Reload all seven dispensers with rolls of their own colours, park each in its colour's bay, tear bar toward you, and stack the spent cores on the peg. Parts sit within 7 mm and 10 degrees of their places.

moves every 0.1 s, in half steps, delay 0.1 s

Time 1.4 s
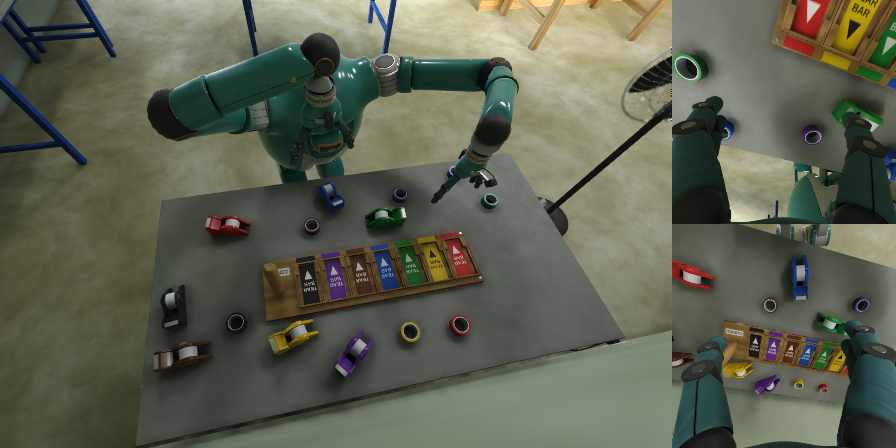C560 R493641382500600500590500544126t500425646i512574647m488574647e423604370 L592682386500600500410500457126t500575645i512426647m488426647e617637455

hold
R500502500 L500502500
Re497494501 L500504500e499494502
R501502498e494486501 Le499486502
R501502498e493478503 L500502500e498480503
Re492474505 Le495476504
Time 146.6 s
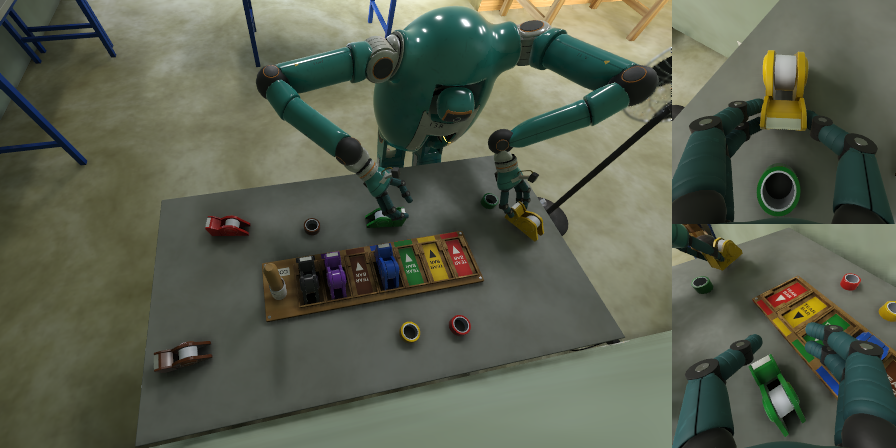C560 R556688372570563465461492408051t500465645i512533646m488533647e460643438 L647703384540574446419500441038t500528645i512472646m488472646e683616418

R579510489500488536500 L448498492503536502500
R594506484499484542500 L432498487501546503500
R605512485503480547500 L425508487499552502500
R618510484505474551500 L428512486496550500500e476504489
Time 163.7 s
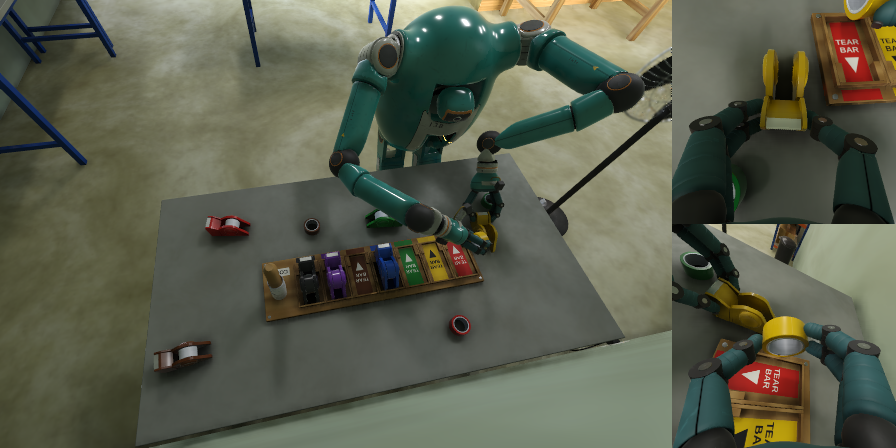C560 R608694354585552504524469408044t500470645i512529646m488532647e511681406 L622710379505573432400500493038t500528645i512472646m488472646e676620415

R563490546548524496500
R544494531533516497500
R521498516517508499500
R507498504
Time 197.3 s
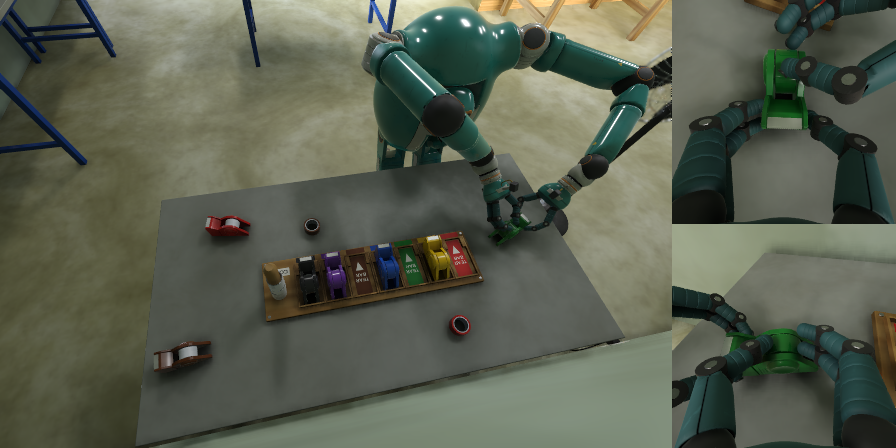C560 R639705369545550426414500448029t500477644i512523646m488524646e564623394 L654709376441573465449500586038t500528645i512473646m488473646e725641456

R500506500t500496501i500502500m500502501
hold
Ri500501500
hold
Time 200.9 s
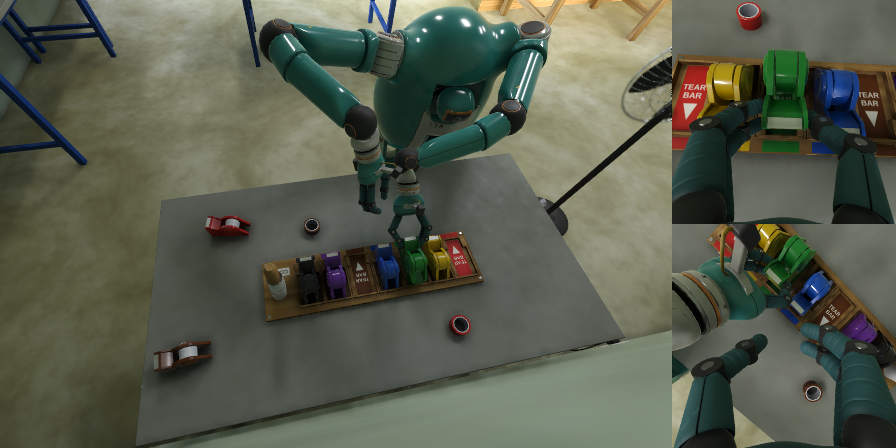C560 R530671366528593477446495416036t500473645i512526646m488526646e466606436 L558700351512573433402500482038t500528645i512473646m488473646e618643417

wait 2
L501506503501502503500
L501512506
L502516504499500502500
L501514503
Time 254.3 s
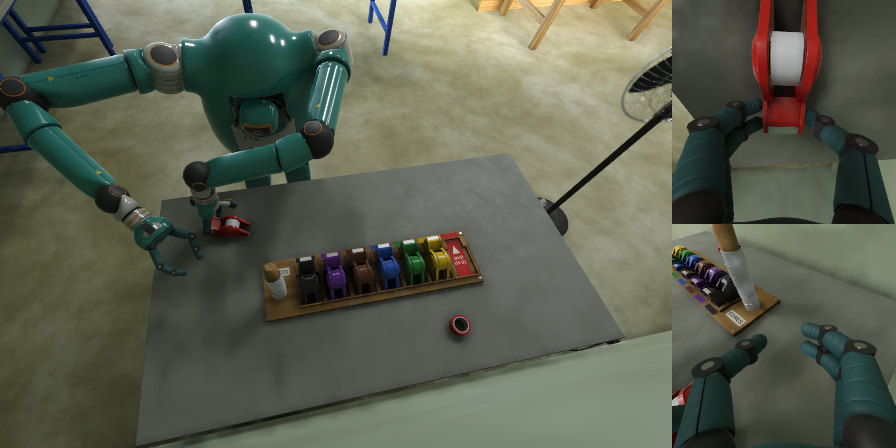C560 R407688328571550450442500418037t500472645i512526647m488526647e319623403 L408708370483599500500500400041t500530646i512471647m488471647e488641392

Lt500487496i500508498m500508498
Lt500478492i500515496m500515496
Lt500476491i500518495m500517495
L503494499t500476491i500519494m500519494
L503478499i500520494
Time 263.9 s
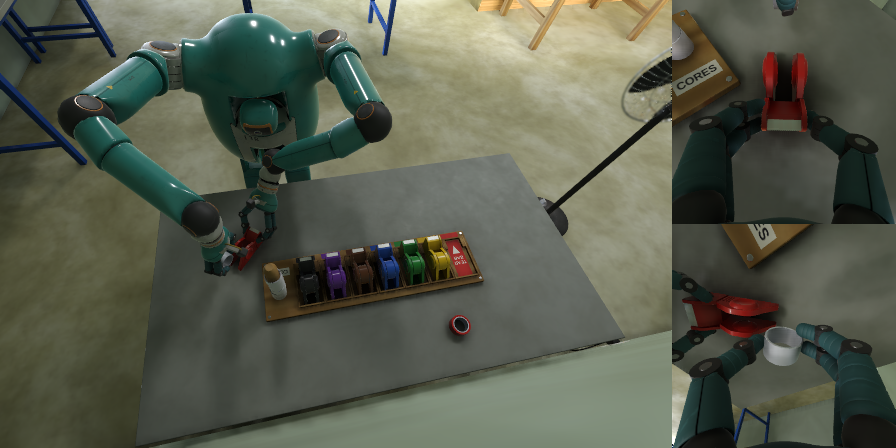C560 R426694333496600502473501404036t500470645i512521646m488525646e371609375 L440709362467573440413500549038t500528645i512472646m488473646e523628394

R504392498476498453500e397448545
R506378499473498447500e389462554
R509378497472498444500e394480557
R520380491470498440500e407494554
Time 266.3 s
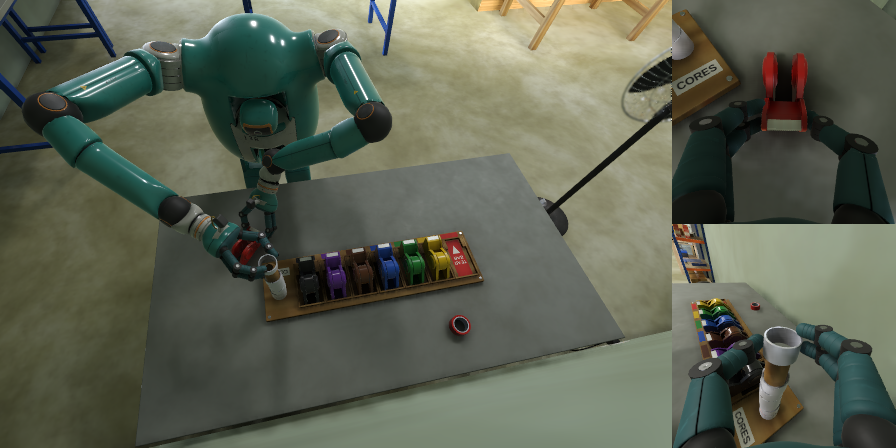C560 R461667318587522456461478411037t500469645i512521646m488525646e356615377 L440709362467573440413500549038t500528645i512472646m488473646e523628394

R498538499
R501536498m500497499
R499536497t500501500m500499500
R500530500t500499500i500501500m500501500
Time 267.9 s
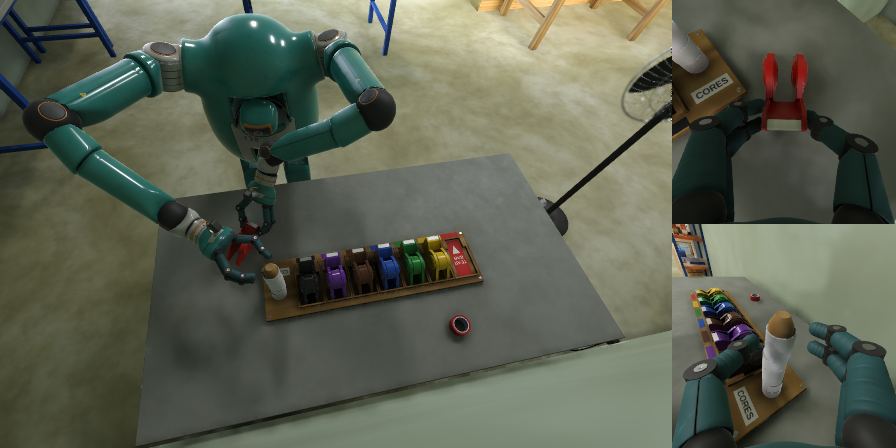C560 R451673322586522454458482411055t500463645i512536647m488535646e348616380 L440694362467573440412500548038t500528645i512472646m488473646e524615397

R468460494532522480500 L498432499e505444518
R475456486538528475500 L499464497e503472509
R475450484541530470500 L501486498e500488504
R473452483543530466500
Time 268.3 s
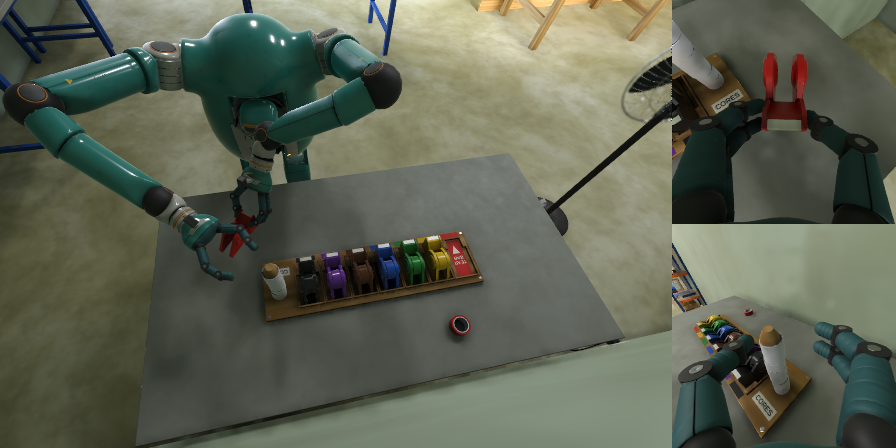C560 R444664320580521444441515421068t500457645i512542647m488542646e343611384 L440685362467574441412500548038t500528645i512472646m488473646e525607399

R471450481540532464500
R471452481538530463500
R471454481538530460500
R470458480538530460500
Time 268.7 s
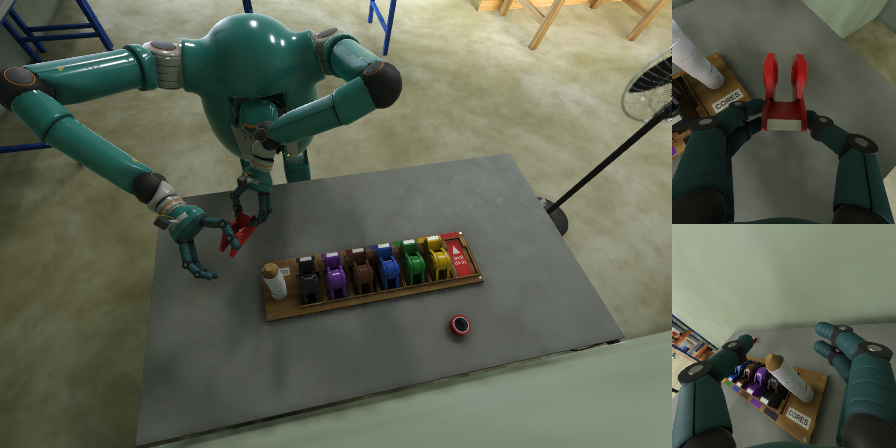C560 R439654316572519434434549442068t500457645i512542647m488542646e341607387 L440685362467574441412500548038t500528645i512472646m488473646e525607399

R467466481537530462500
R460476481537530465500
R455486481538532467500
R451498480538534470500
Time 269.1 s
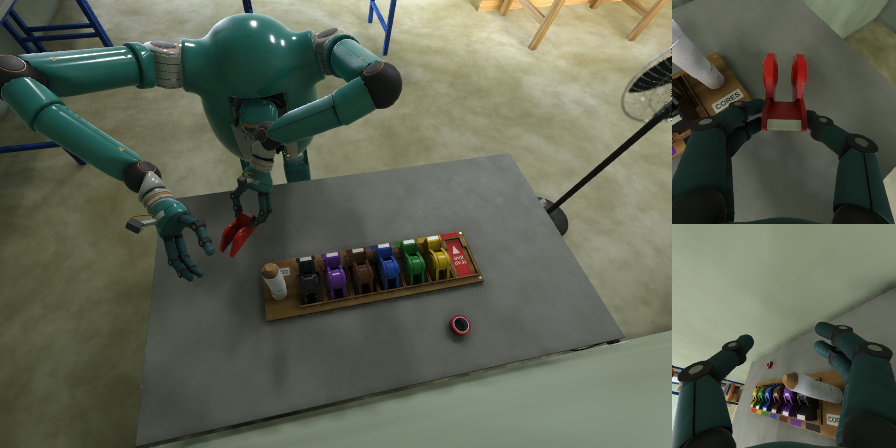C560 R429647311559521422445581480068t500457645i512542647m488542646e338602392 L440685362467574441412500548038t500528645i512472646m488473646e525607399

R449508479539538473500e506466513
R446516480539540477500
R445526481537542479500
R448536478536544478500
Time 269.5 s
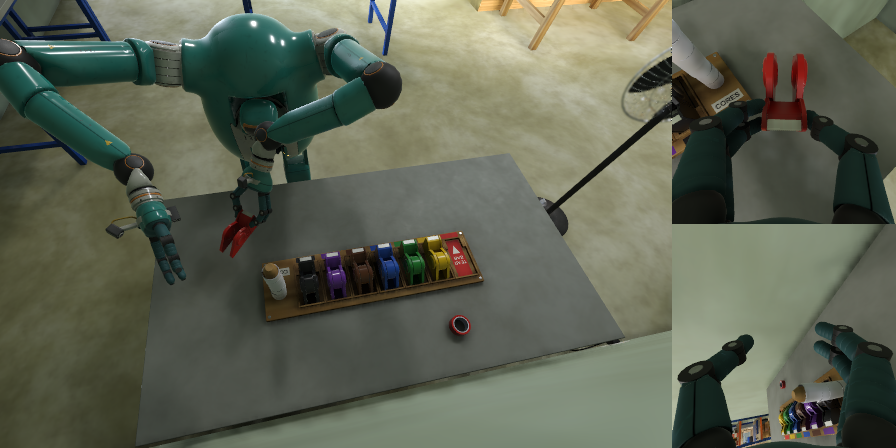C560 R418650307542534416459590515068t500457645i512542647m488542646e339597394 L440685362467574441412500548038t500528645i512472646m488473646e525607399

R450542475535544475500
R459548471537544469500
R466554468537546465500 L500500500499500502500
R475560465537546457500
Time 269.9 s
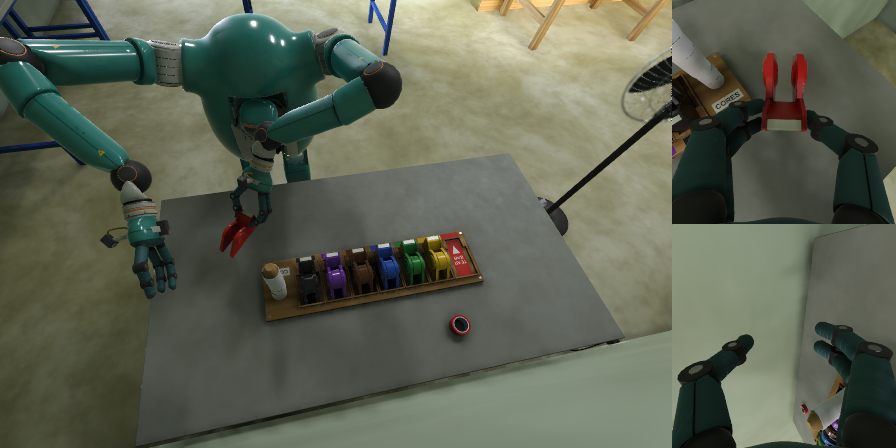C560 R407661300521552417494585552068t500457645i512542647m488542646e344596391 L440685362467573440412500548038t500528645i512472646m488473646e525607399

R483564463538546453500
R493570460540546450500
R504572457540546445500
R509574456543548445500
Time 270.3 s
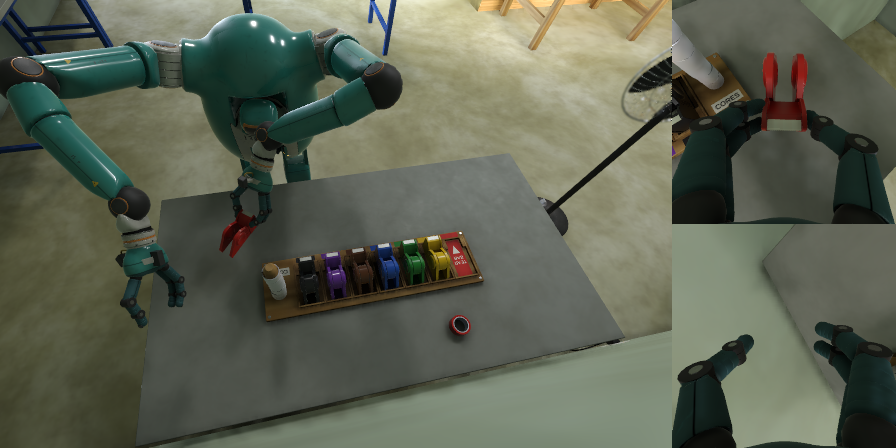C560 R405677292517568429544559567068t500457645i512542647m488542646e351602383 L440685362467573440412500548038t500528645i512472646m488473646e525608399

R509574456544548447500
R511572457542550451500
R509570461541548455500
R508554469533538464500
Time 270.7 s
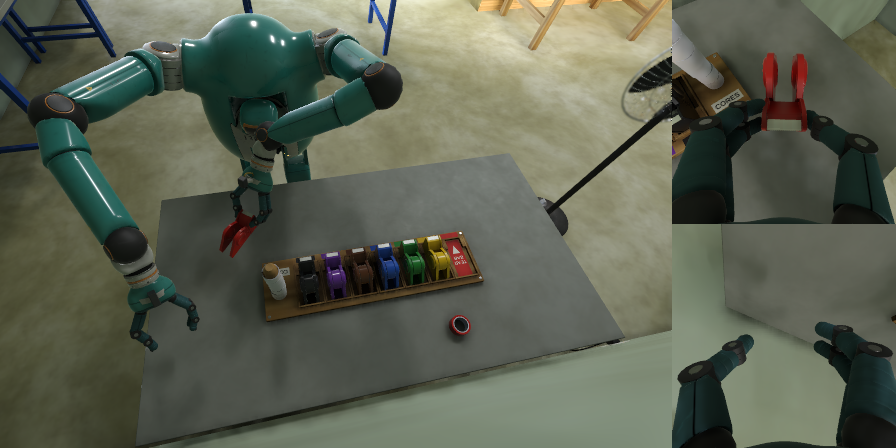C560 R407693283521582446582515555068t500457645i512542647m488542646e361618375 L440685362467573440412500548038t500528645i512472646m488473646e525608399

R504538479522528476500
R503516488512516489500 Lt500477492m500521493
R500506496
hold
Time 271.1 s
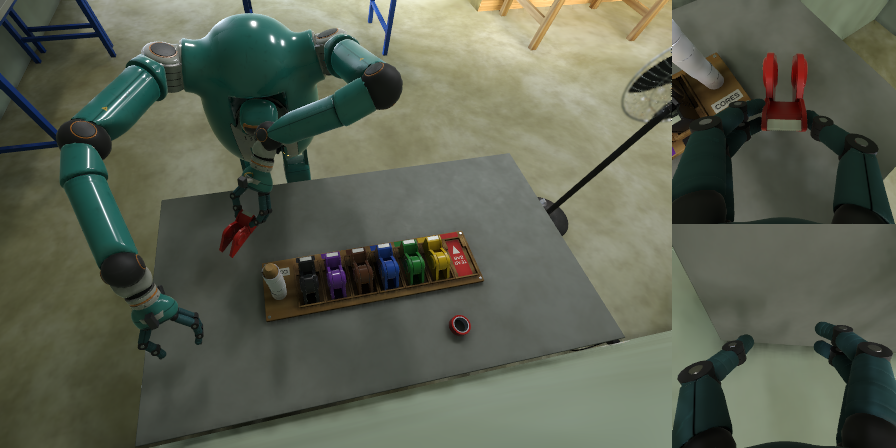C560 R408698280523585453590500544068t500457645i512542647m488542646e365626373 L440685362467573440412500548038t500528645i512472646m488473646e525608399

hold
hold
B501502502
B502505505
B503510510
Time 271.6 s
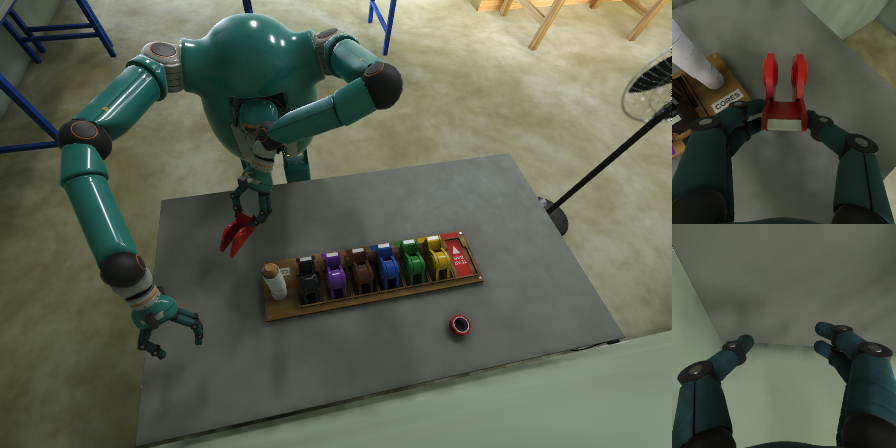C560 R409698280524585453589500545068t500457645i512542647m488542646e366626372 L441685362467573440412500548038t500528645i512473646m488473646e527608399

B505514514
B506518518
B507522522
B508525526
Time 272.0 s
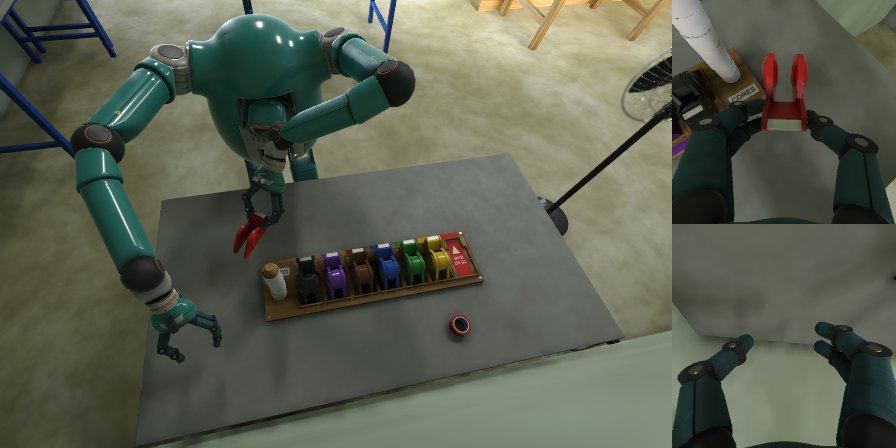C560 R422698278525585454588500548068t500457645i512542647m488542646e375626368 L450685361469573439411500545038t500528645i512473646m488473646e534608402

B509528529
B510531531
B511533533
B511535535
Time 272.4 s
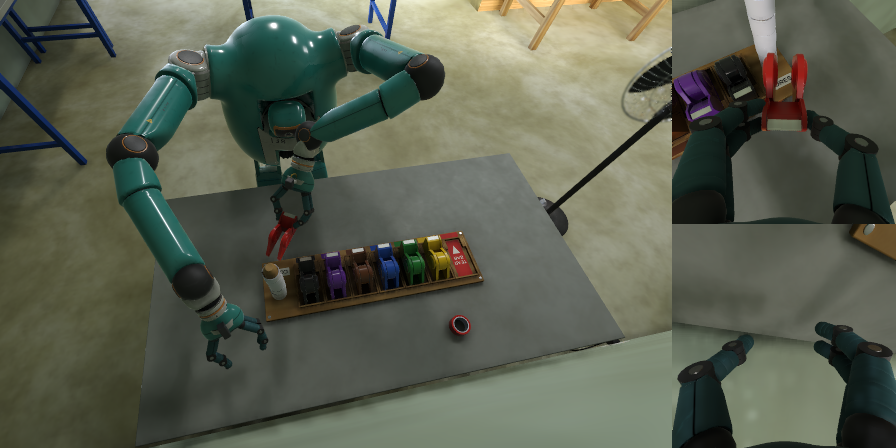C560 R451698275529585456583500555068t500457645i512542647m488542646e397626362 L472685361475573437407500537038t500528645i512473646m488473646e553608409

B511537537
B512538538
B512538539
B512538539
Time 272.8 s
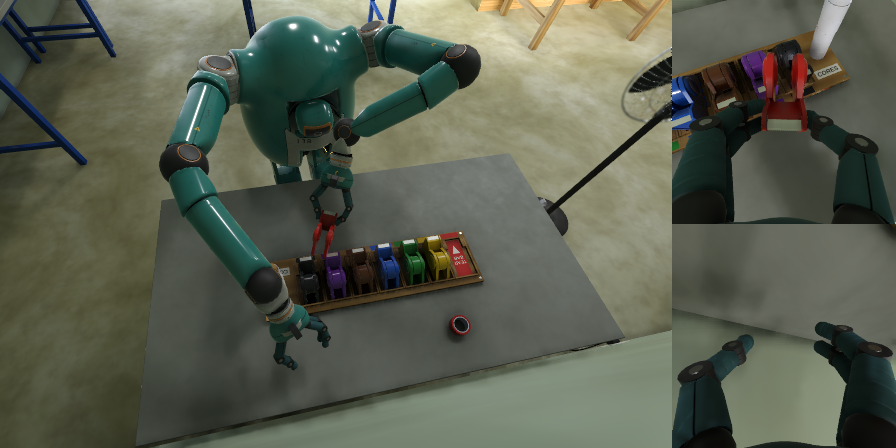C560 R495698276534585460576500566068t500457645i512542647m488542646e434626355 L505685364483573434403500525038t500528645i512473646m488473646e582608423

B512538538
B512537537
B511535536
B510533534
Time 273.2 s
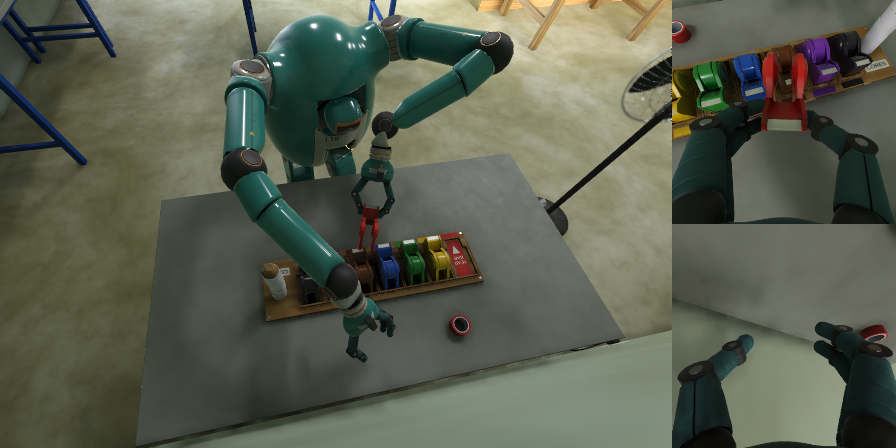C560 R530698281538585464568500573068t500457645i512542647m488542646e457626353 L531685369490573432401500515038t500528645i512473646m488473646e598608434

B510531532
B509529529
B508526526
B507522523
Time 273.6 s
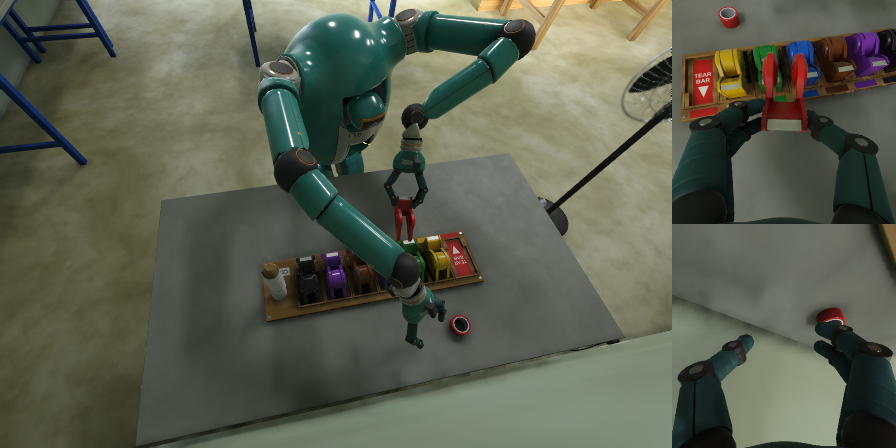C560 R566698290542585468560500580068t500457645i512542647m488542646e488626354 L558685378497573432400500504038t500528645i512473646m488473646e619608451

B507519519
B505515515
B504511511
B502507507
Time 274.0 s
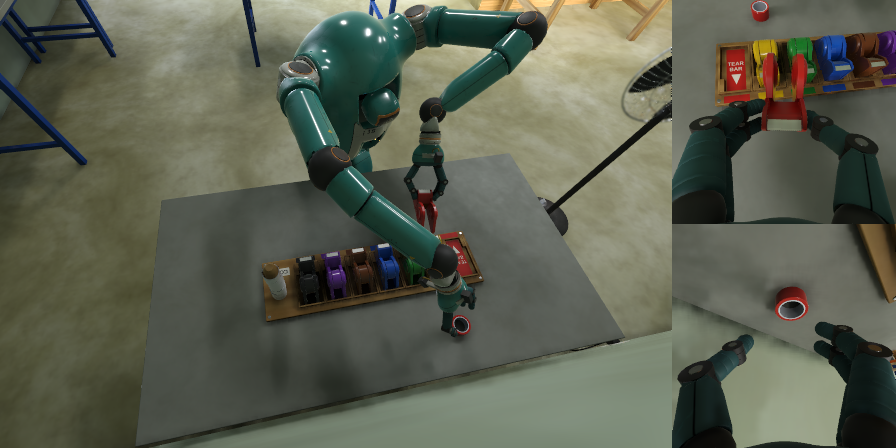C560 R582698296543585470556500583068t500457645i512542647m488542646e499626355 L570685383500573432400500499038t500528645i512473646m488473646e625608458

hold
hold
hold
R500500500
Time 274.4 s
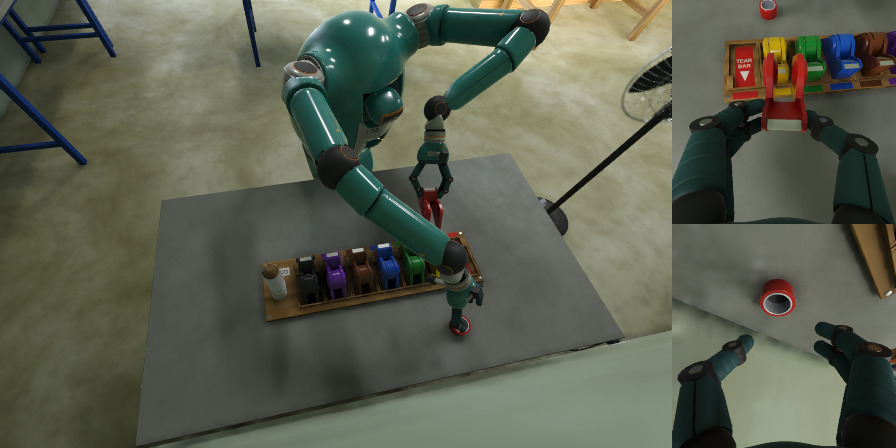C560 R586698298544585471555500584068t500457645i512542647m488542646e502626356 L572685385501573432400500498038t500528645i512473646m488473646e627608460

hold
hold
hold
hold
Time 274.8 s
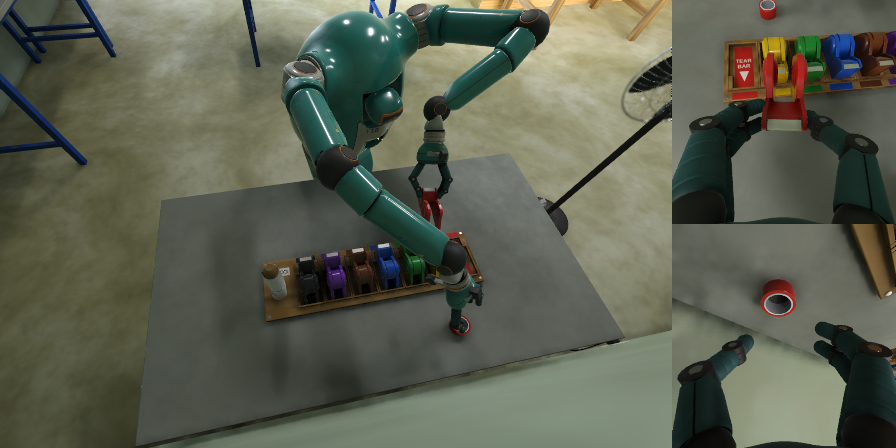C560 R586698298544585471555500584068t500457645i512542647m488542646e502626356 L572685385501573432400500498038t500528645i512473646m488473646e627608460

R492518497
R487536494
R495556490
R508568488t500504500i500496500m500496500
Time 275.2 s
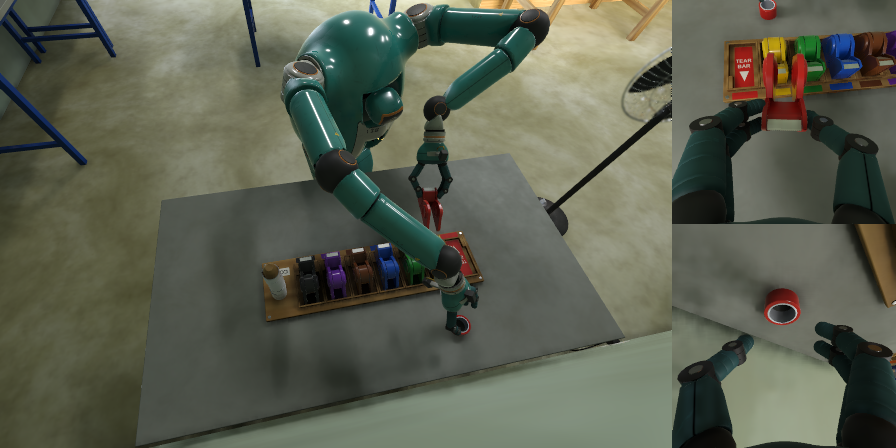C560 R584703297544585471555500584068t500457645i512542647m488542646e501628356 L572685385501573432400500498038t500528645i512473646m488473646e627608460

R512564493t500512500i500488500m500488500
R507546497t500512500i500488500m500488500
R503524499t500511500i500489500m500489500
Rt500506499i500495499m500495499
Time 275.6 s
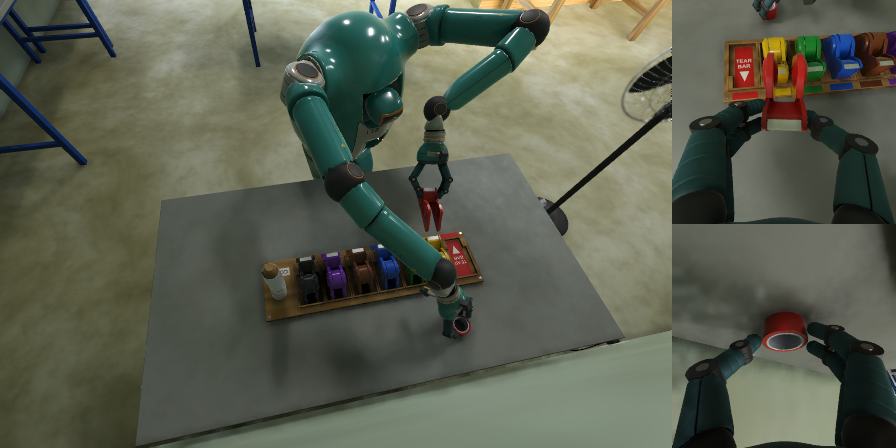C560 R586715295544585471555500584048t500467646i512532647m488533647e506639357 L572685385501573432400500498038t500528645i512473646m488473646e627608460

Rt500515496i500490498m500489498
Rt500524492i500484495m500482495
hold
Ri500483496m500481495
R500490500t500521494i500484496 L507504504502494501500
R500470500501500498500m500482496 L520514510504484500500
